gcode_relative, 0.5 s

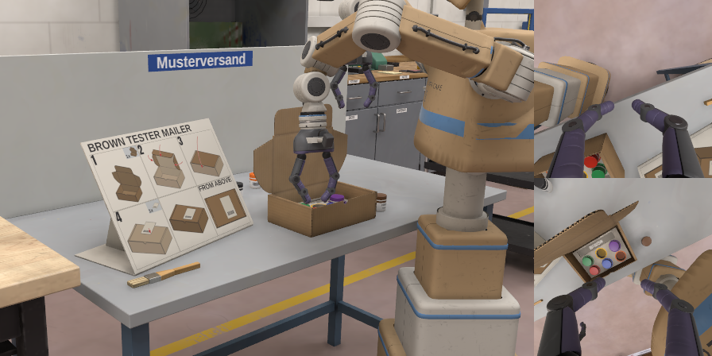R 271 -133 311, -3 4 -100, -99 -17 3, 51, tips 0 -34 146, 0 34 146. L 399 201 151, -6 16 -99, 94 35 0, 25, tips 0 21 146, 0 -21 146. Base. Camera 550 1575 548, -3 -97 -25, -100 3 2

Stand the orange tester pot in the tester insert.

T1 G91 G1 X44.2 Y-100.5 Z24.9 A-8.2 B-3.5 C-1.9 S51.8
T2 G91 G1 X0.0 Y0.0 Z0.0 A0.0 B0.0 C0.0 S25.2
